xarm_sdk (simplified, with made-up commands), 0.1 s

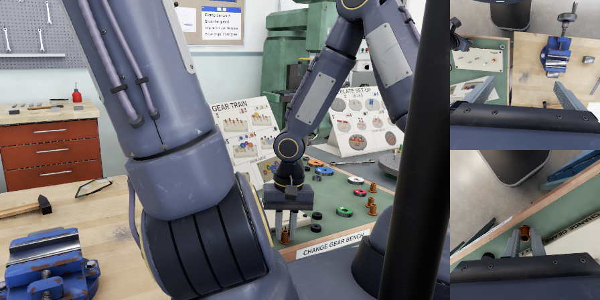R 361 -129 22, 0 0 -100, 47 88 0, 19. L 402 193 417, 0 0 -100, 0 100 0, 110. Base. Camera -228 328 449, 86 -43 -29, -45 -90 1
right.set_servo_cartesian([361.1, -129.2, 22.0, 180.0, 0.0, 151.9])
right.set_gripper_position(144)
left.set_servo_cartesian([402.1, 193.4, 417.4, -180.0, -0.1, -180.0])
left.set_gripper_position(850)
base.move(0.0, 0.0, 0.0)

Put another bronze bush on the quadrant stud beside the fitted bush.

right.set_servo_cartesian([361.0, -128.8, 20.5, 179.8, 0.1, 151.9])
left.set_servo_cartesian([401.9, 193.4, 417.4, -180.0, -0.1, -180.0])
